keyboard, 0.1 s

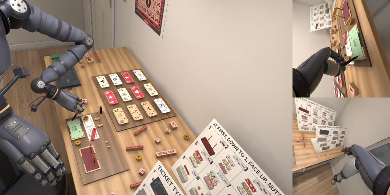R -201 475 315, 0 100 0, 92 0 -39, 96, tips 15 -12 123, 21 106 124, 4 106 125, -13 107 122, -28 104 102. L -262 815 853, 37 77 52, -81 0 58, 5, tips 15 -37 124, 24 -57 126, 6 -57 125, -9 -40 59, -20 -38 57. Base. Camera 882, 6 64 77, 100 -10 0

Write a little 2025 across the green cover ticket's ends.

L> d1 x5
